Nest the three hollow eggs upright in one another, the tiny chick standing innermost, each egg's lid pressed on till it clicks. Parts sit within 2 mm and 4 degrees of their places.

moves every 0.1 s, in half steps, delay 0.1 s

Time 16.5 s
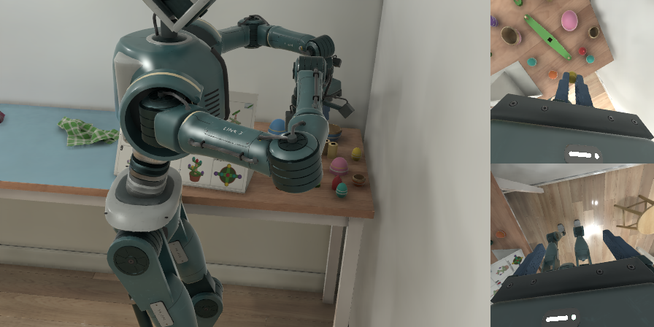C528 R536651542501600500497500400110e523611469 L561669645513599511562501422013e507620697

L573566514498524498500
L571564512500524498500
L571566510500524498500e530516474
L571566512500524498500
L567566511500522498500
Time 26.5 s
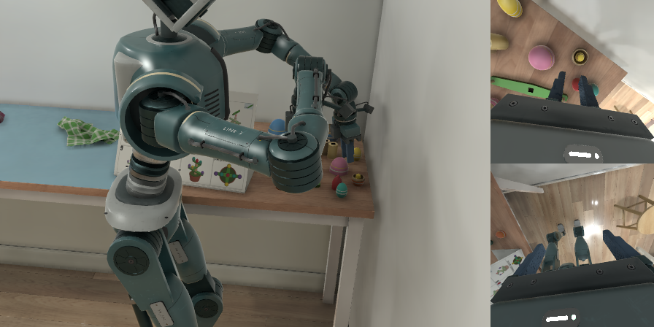C528 R536651542501600500497500400110e523611469 L583705654516599504525500403027e517620689

Re500496500 Le514458486
Le514460484
Le515462482
Le515464480
hold
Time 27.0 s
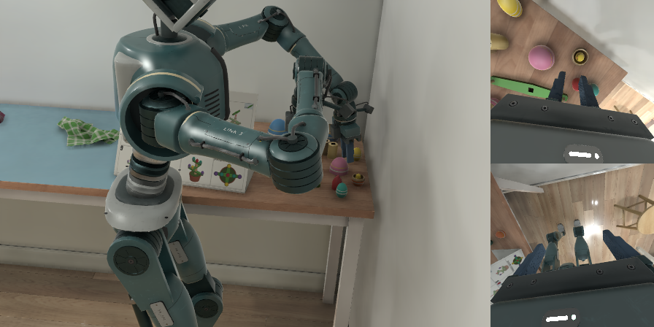C528 R536651542501600500497500400110e524612469 L583704654517599504525500403027e521609685

hold
hold
L488500498500502500530
L474500496500502502500e486506516
L455500492499500504500e474514529
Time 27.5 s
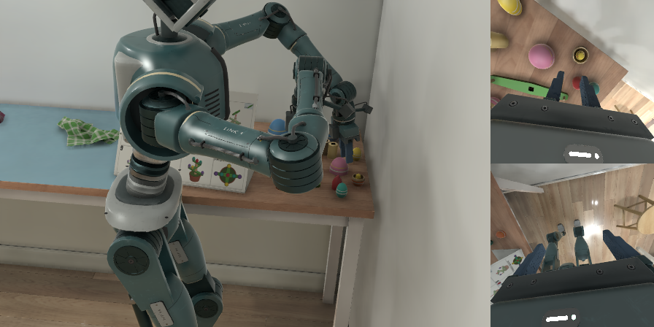C528 R536651542501600500497500400110e524611469 L582704654516599504524500403036e522606684

L435504489e460522541
L417504486499500504500e451530546
L405502485499500506500e447534545
L403502484499500506500
L403504484497500506500
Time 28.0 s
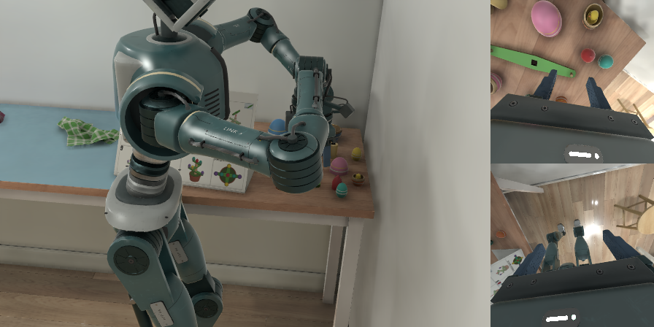C528 R536651542501600500497500400110e524611469 L561704650512599503524500403057e511613695

L404506482497500508500e456518524
L407508483499500508500e458522522
L423514485499500506500e471516516
L441518490499500504500
L465520493499500504500
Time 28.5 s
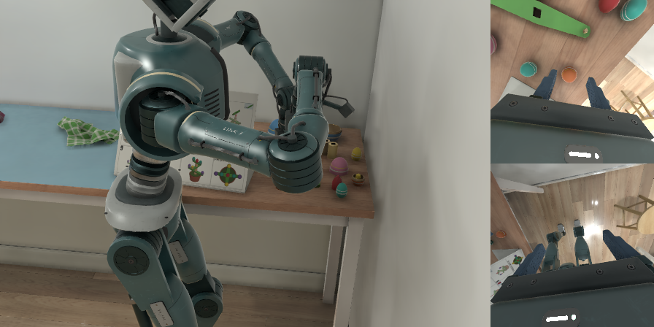C528 R536651542501600500497500400110e524611469 L538707645508600502524500403057e500617701

L482518498
hold
hold
hold
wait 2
L500508500
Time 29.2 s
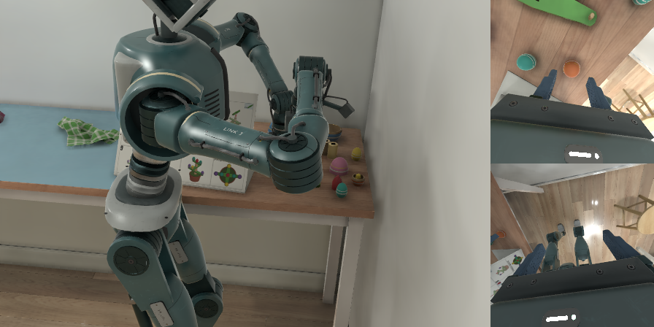C528 R536651542501600500497500400110e524612469 L534710645506600502525500403057e499619701

L500516500
L500528500
L500538498
L500542500
L500540500e507526493
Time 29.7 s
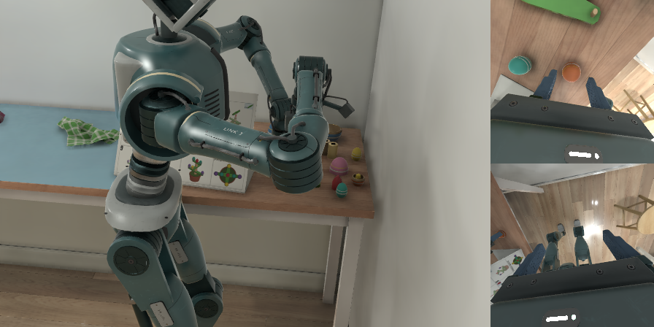C528 R536651542501600500497500400110e524612469 L534717644506600502525500403057e502621700

L500530500
L498520500
hold
L500502500
hold
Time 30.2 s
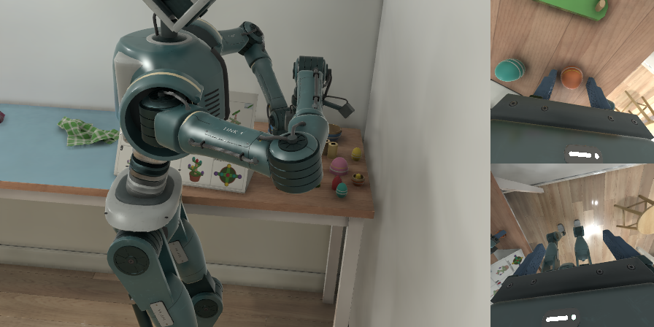C528 R536651542501600500497500400110e524611469 L534723644506600502525500403057e503625699

hold
hold
L500500500500500500477
hold
hold
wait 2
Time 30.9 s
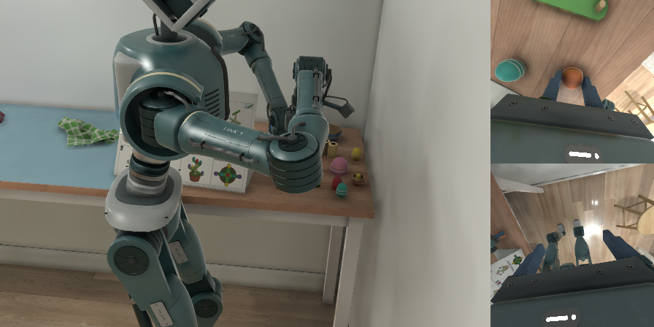C528 R536651542501600500497500400110e524611469 L534722645506600502525500403039e503625699

hold
L500500500500500500494
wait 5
L500488500
L500474500
L502454500
L506438501
L516432502500502502500
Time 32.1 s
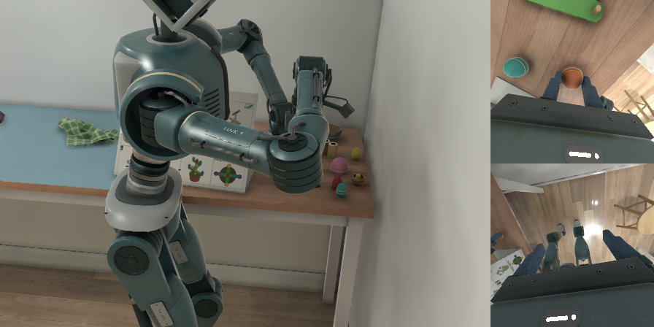C528 R536651542501600500497500400110e524611469 L534715644506600502525500403038e500621701

L532438504500506502500
L555456508500510500500
L577476511500514500500
L591490511500516500500e543486478
L597496512500516500500
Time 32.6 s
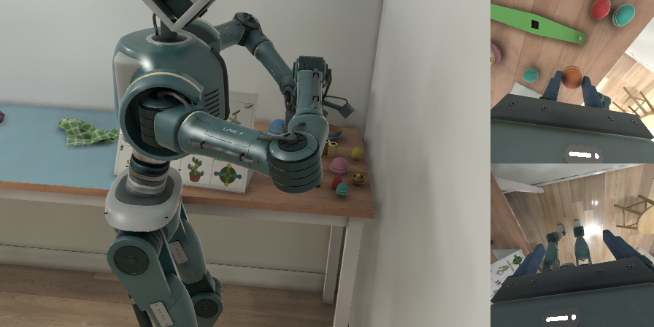C528 R536651542501600500497500400110e524611469 L546703646505600501518500402038e501618700

L599498514500516498500
L599498512500518498500
L599498512500518498500
L597498512500516500500
L587500512500514500500
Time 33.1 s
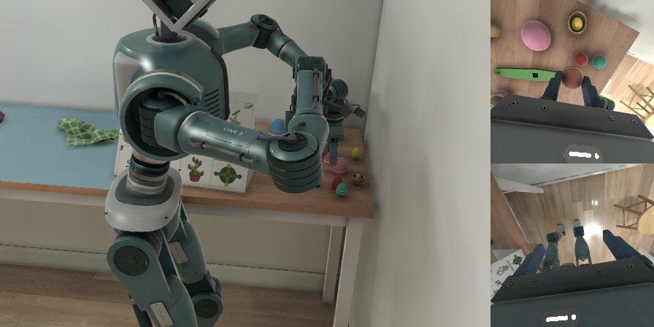C528 R536651542501600500497500400110e524612469 L573703650506600500502500400038e515617691

L575498511500514498500
L553500507500510498500
L534500505502506498500
L516500504
hold
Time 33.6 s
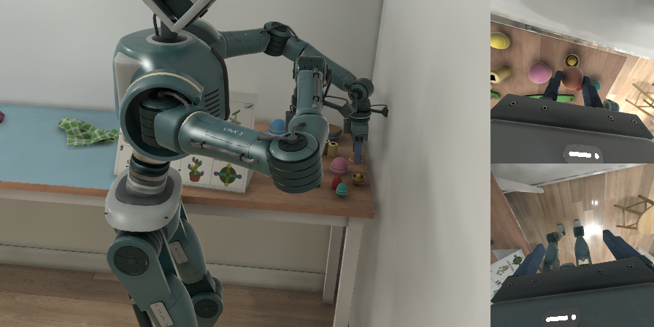C528 R536651542501600500497500400110e524612469 L590703653506600499491500400038e524620683

hold
hold
hold
L502506500
L506514501
L508526499
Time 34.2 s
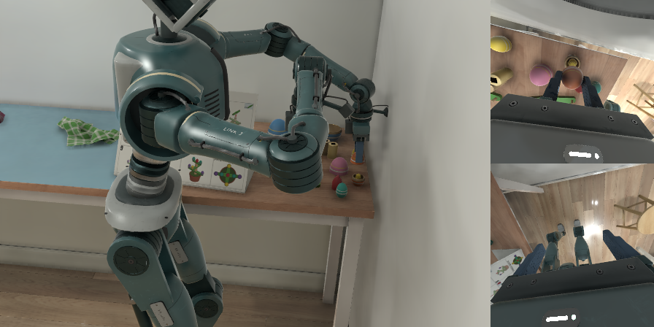C528 R536651542501600500497500400110e524612469 L591703653506600500491500400038e524620682

L510534499
L510540499500500498500
L506538501
L502530500
L502520500
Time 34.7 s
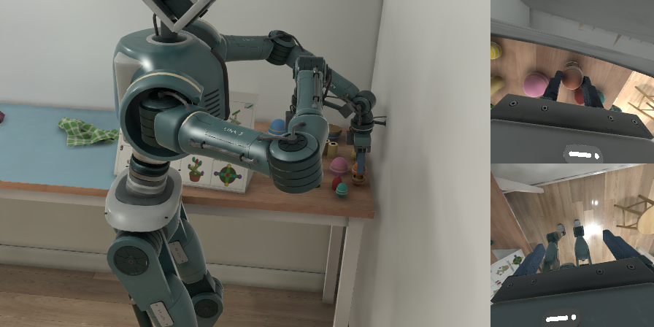C528 R536651542501600500497500400110e524612469 L593713653507600500491500400038e527625679

hold
L500502500
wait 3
L500500498
L500502498
hold
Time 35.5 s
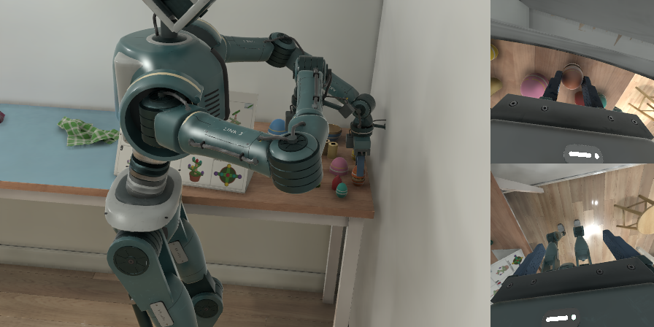C528 R536651542501600500497500400110e524612469 L593715653507600500491500400038e527627678

hold
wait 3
L500504500
L500508500
L500512500
L500514500
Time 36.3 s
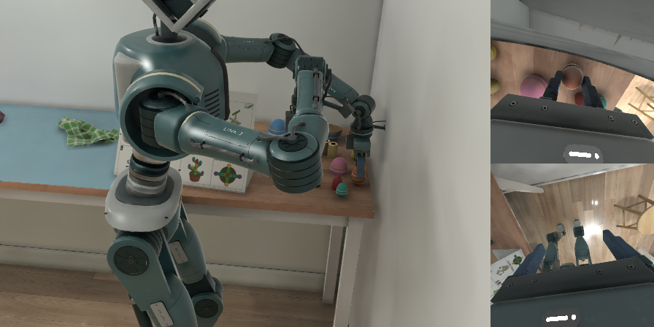C528 R536651542501600500497500400110e524612469 L593716653507600500491500400038e527627677

L500514500
L500514500
L500518500
L500522500
L498524500
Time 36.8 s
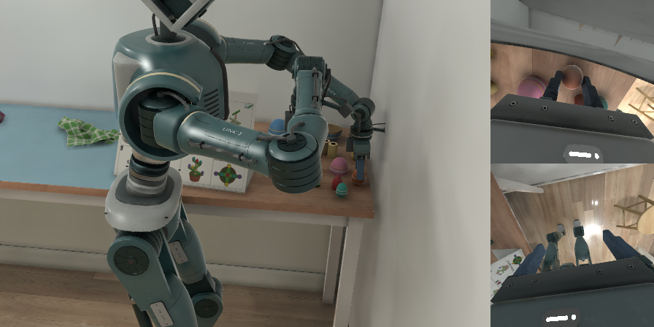C528 R535651542501600500497500400110e524611469 L593718653507600500491501400038e528628676

L498526500
hold
hold
L498528502
hold
hold
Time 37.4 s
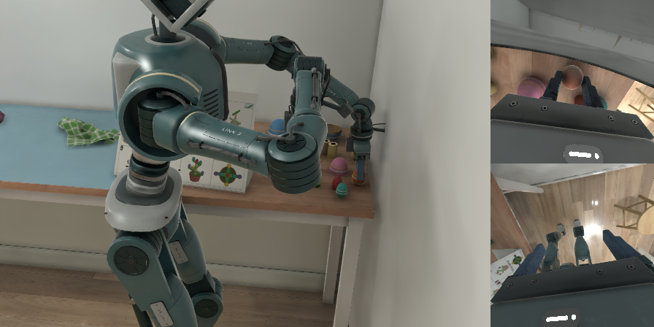C528 R535651542501600500497500400110e524612469 L594718653507600500491500400038e528629676

R499500490 L496518501
R493500477 L496508501
R482500453 L496492501
R471500433 L496474501
R462500414 L498446500
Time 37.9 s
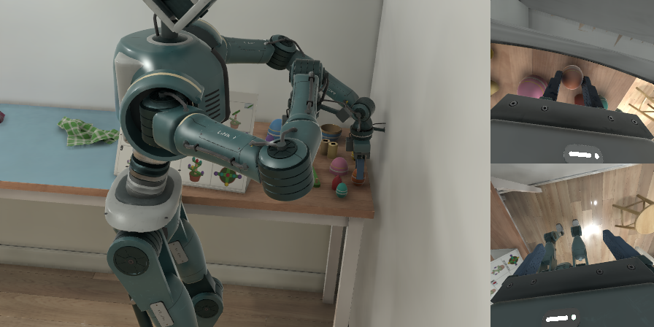C528 R533651534501600500497500400110e519612464 L593716653507600500491500400038e527628677

R455500403 L496430501
R454500399 L482430510500498500500
R454500399 L467438518500496500500
R456500399 L449458531500494502500
R454500399498500502500 L433478545498490502500
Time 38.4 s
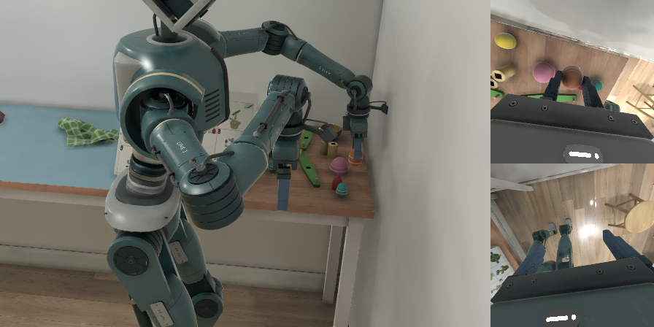C528 R521651508501600501498501400110e490614444 L588699655507600500493500400038e522620685

R454500399 L422492556498488502500
R455498401 L419498561500488500500
R456498399e365500509 L416500563500488500500
R454500399 L416502563500488502500
R454500399 L418502563500488502500
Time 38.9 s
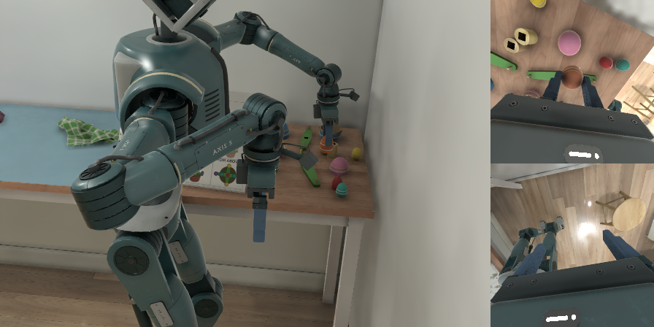C528 R509651480501600501498501400110e450613440 L566698671507600500504499400038e502617700

R455500401 L416502563500488502500
R460500410 L416500563500488502500
R466500423e445482529 L418500563500488502500
R478500444e465472521 L421504562502486500500
R487498466e480478513 L425510558502488500500
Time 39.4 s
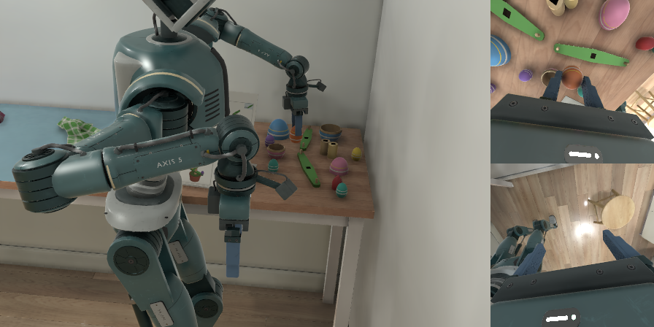C528 R499651456501600501497501400110e426612448 L543698687506600500516499401038e476617708

R494500483e493484507 L437516546500490502500
Re500494502 L453522534500490502500
L473522520500492500500
L488518510500496500500
L497512504
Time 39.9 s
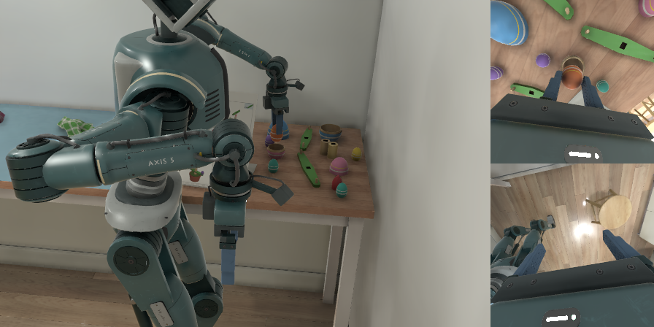C528 R498651453501600500497500400110e423609450 L530702697506600501524499403038e460616709

hold
L500500500
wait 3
L503506496
L505514495
L505524495500500498500
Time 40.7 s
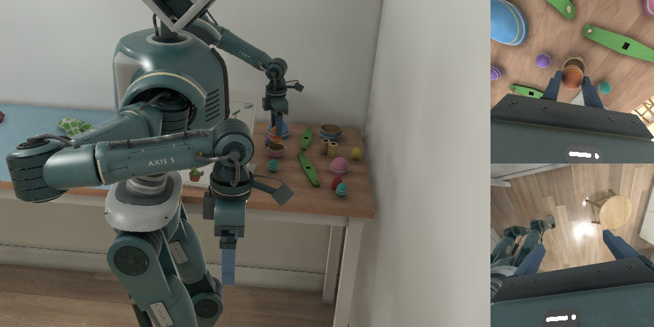C528 R498651453501600500497500400110e423609450 L530704697505600501524500403038e461616709

L503534494
L503540496502500498500
L502538500
L500528500
L500520500
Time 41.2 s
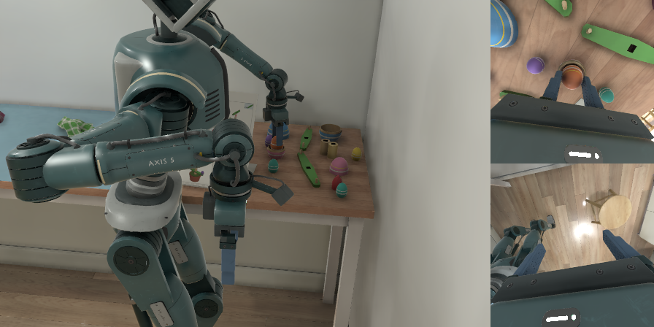C528 R498651453501600500497500400110e423609450 L531712696506600502524500403038e466617709

hold
L500502500
hold
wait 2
L498502500
L498504500
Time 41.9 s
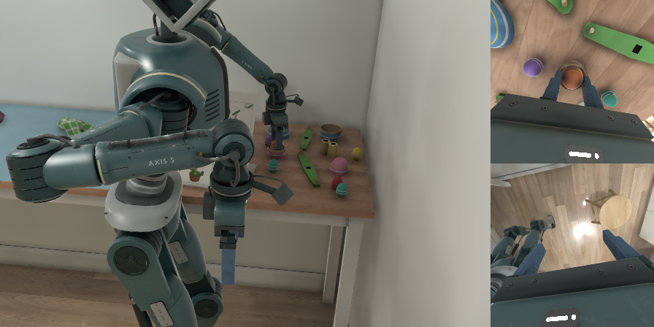C528 R498651453501600500497500400110e423609450 L531715696507600502524500403038e468617709

hold
hold
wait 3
L500500500500500500512
hold
hold
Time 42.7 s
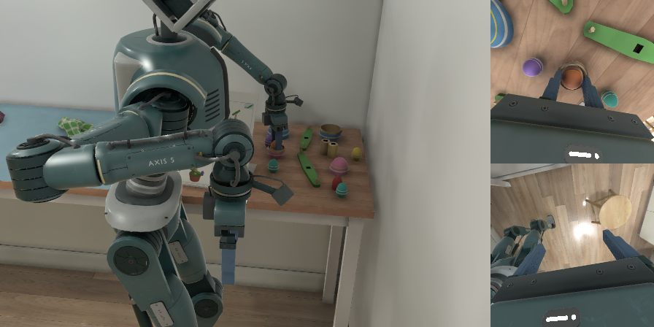C528 R498651453501600500497500400110e423609450 L531716696507600502524500403044e468617709

hold
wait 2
L500488500
L502476498500500500526
L513466492
L528462488
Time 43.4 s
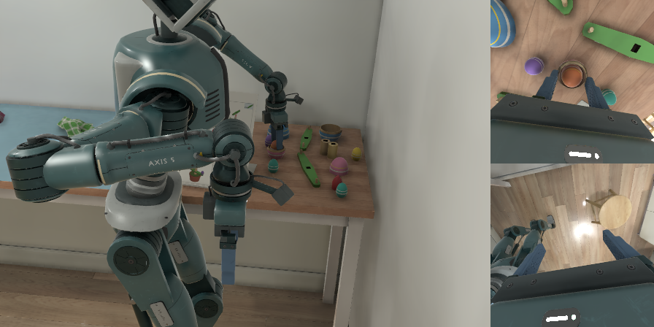C528 R498651453501600500497500400110e423609450 L531713696507600502524500403057e466617709

L552466477500498502500
L571476468
L586488460497500504500e590502490
L593496456497500504500e604498480
L595498455e607496471
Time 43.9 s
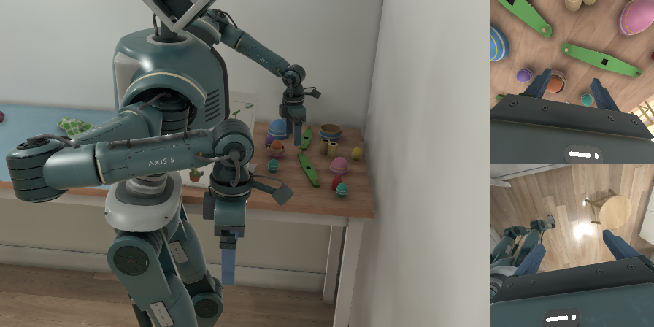C528 R498651453501600500497500400110e423609450 L546706689505600501525500403076e479618708

L595500455500500502500
L593502454499500504500
L589506458497500504500
L576510464
L556516472500500502500
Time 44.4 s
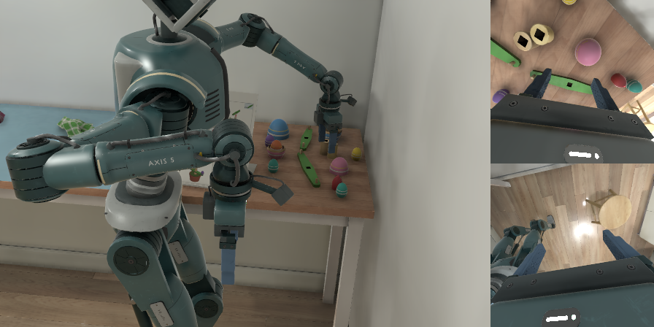C528 R498651453501600500497500400110e423609450 L574707676501600500525499403076e510619695

L535516483
L517516492
hold
L502502500
hold
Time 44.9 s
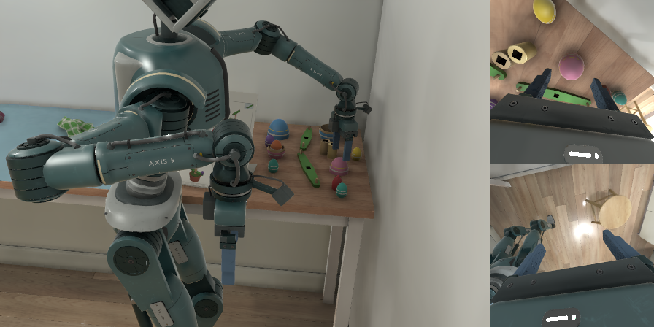C528 R498651453501600500497500400110e423609450 L581710673500600500525500403076e516621690

L500500500
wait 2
L500508502
L500516502
L502526502
L502534500
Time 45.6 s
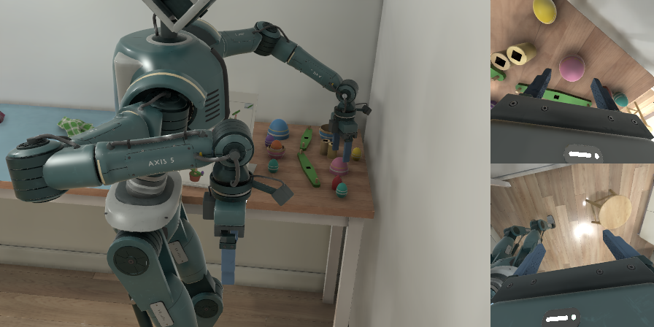C528 R498651453501600500497500400110e423609450 L581712674501600500525500403076e516622690

L502540500
L500540500
L500530500
L500520500
hold
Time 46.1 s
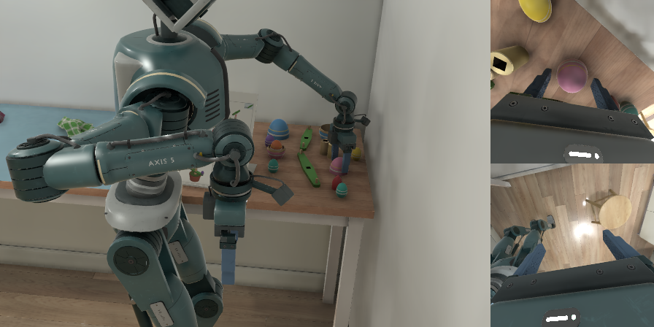C528 R498651453501600500497500400110e423609450 L581721674500600500525500403076e518627687

hold
hold
hold
hold
L500500500500500500477
hold
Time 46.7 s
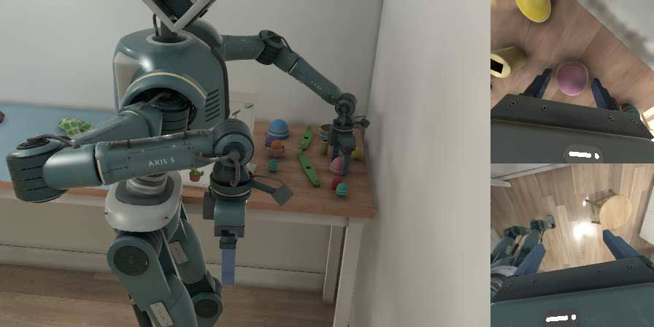C528 R498651453501600500497500400110e423609450 L581722674501600500525500403075e518628687

hold
hold
hold
hold
L500500500500500500494
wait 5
L500490500
L500476500
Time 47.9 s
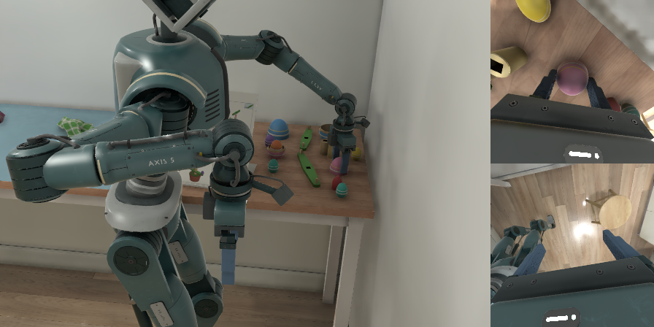C528 R498651453501600500497500400110e423609450 L581722674501600500525500403058e518628687

L500454502
L496436501
L485432506e474460527
L472438514500500502500
L450456523
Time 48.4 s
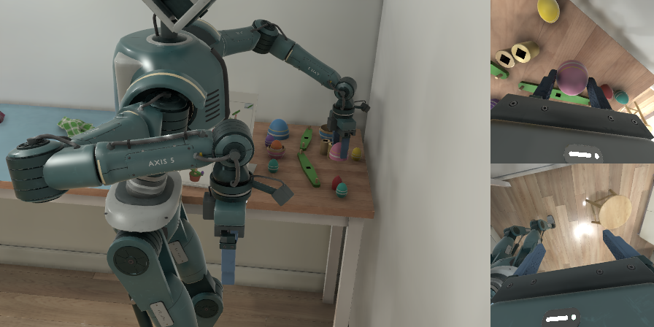C528 R498651453501600500497500400110e423609450 L578706675501600500525500403058e512619693

L433474531
L420490537
L414498540
L412502540
L412500540
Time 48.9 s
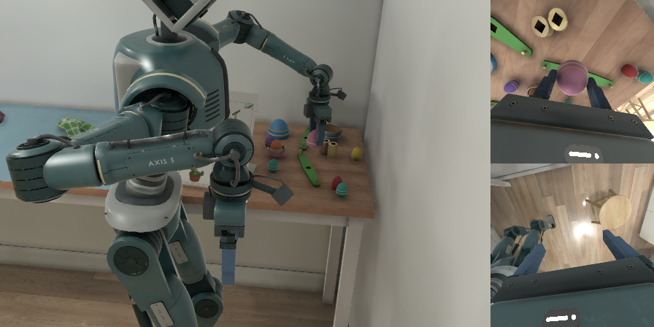C528 R498651453501600500497500400110e423609450 L559703683500600500525500403058e496617703

L411500542
L412500540
L420502535
L433502529
L455502522
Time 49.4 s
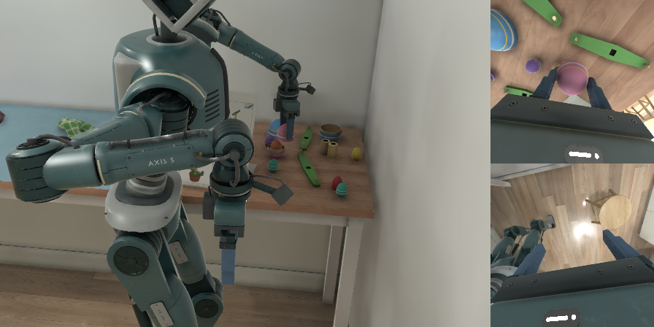C528 R498651453501600500497500400110e423609450 L534703694500600499525499403058e467617709

L472502514
L487502506502500502500
hold
hold
hold
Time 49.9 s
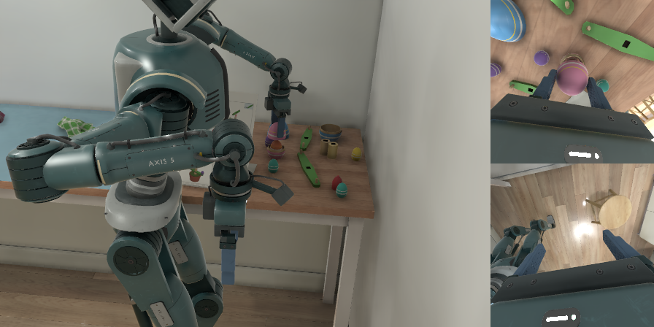C528 R498651453501600500497500400110e423609450 L530703696499600500525500403058e464617709

hold
L500506500
L502516500
L502530500
L502538498
L502532498
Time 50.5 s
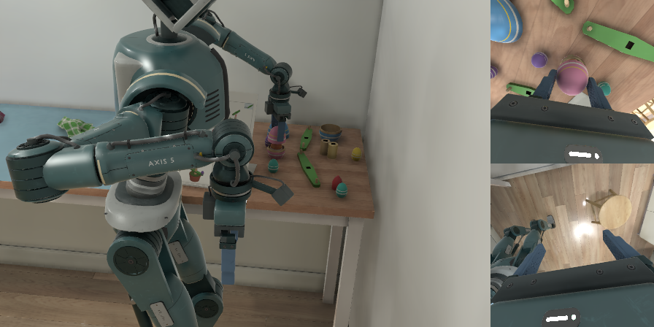C528 R498651453501600500497500400110e423609450 L530708696499600500525500403058e466617709

L500522500
hold
L500504500
hold
hold
hold
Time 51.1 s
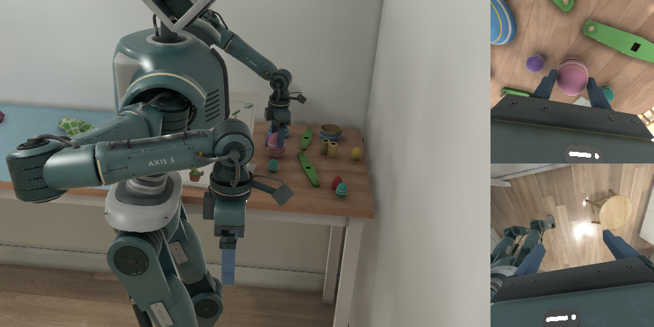C528 R498651453501600500497500400110e423609450 L531712696499600500525500403058e469618709

L500502500
L500508500
L500512500
L500514500
L500514500
L500514500
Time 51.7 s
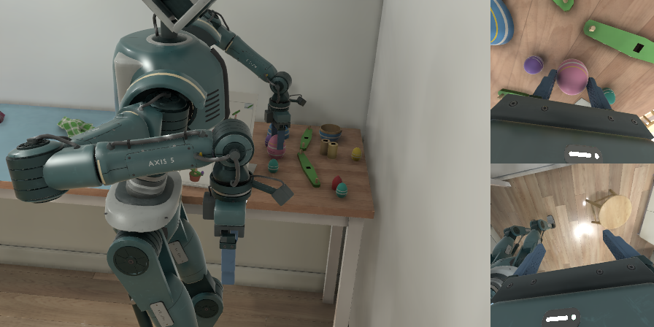C528 R498651453501600500497500400110e423609450 L531714696499600500525500403058e470618709

L500518500
L500518500498500500500
hold
L500520500
hold
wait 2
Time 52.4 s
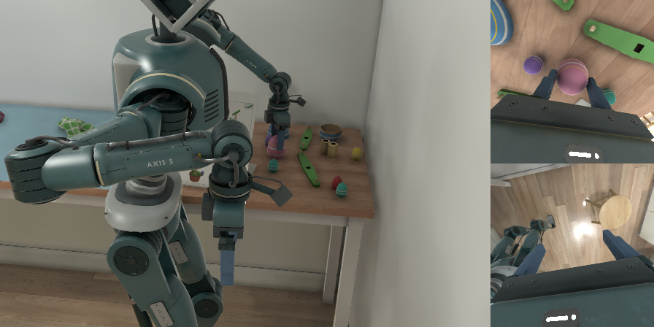C528 R498651453501600500497500400110e423609450 L531714696500600500526500403058e471618709

hold
L500512500
L500504500
L500488500
L500472500
L500448500
L498434500
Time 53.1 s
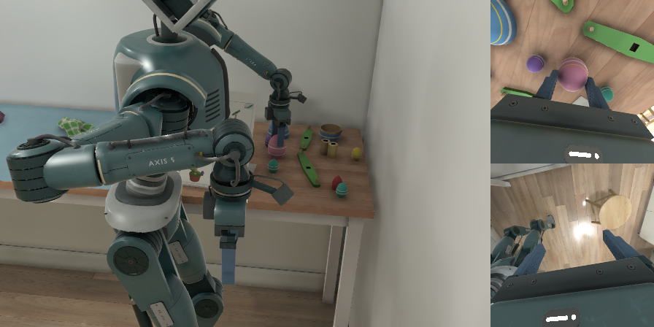C528 R498651453501600500497500400110e423609450 L531710696500600500525500403052e468617709

L500432500
L500460500
hold
hold
L500506500500500500524
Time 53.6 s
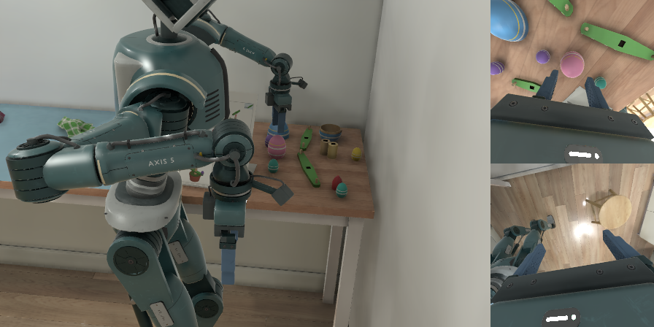C528 R498651453501600500497500400110e423609450 L531699696500600500525500403052e462616709

L500510500
L500514500
L500514500
L500512500
L500508500
